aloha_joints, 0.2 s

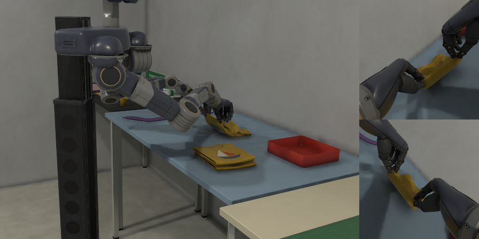R joints -24 61 -64 61 34 -43 23, 448 333 94, 14 27 -95, 47 83 31, 0, tips 16 38 126, 22 52 126, 8 53 128, -13 47 122, -28 49 109. L joints -48 -53 79 119 49 -43 12, 375 451 92, 35 0 -94, -88 -35 -33, 0, tips 18 -36 126, 23 -52 126, 8 -49 126, -12 -47 122, -28 -48 109. Torso joints 547. Base. Camera 480 -1511 564, -12 96 -25, 99 13 2
[-0.846, -0.917, 1.383, 2.075, 0.861, -0.748, 0.201, 0.00, 0.018, -0.036, 0.126, 0.023, -0.052, 0.126, 0.008, -0.049, 0.126, -0.012, -0.047, 0.122, -0.028, -0.048, 0.109, -0.426, 1.069, -1.119, 1.059, 0.593, -0.750, 0.406, 0.00, 0.016, 0.038, 0.126, 0.022, 0.052, 0.126, 0.008, 0.053, 0.128, -0.013, 0.047, 0.122, -0.028, 0.049, 0.109, 0.547, 0.000, 0.000, 0.000]

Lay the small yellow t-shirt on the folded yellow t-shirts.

[-0.911, -0.906, 1.508, 2.081, 0.930, -0.868, 0.178, 0.00, 0.020, -0.073, 0.107, 0.018, -0.031, 0.116, 0.005, -0.038, 0.120, -0.012, -0.048, 0.122, -0.028, -0.049, 0.109, -0.433, 1.114, -1.101, 1.057, 0.637, -0.812, 0.402, 0.00, 0.019, 0.076, 0.107, 0.019, 0.032, 0.117, 0.005, 0.040, 0.120, -0.013, 0.047, 0.122, -0.028, 0.049, 0.109, 0.545, 0.000, 0.000, 0.000]
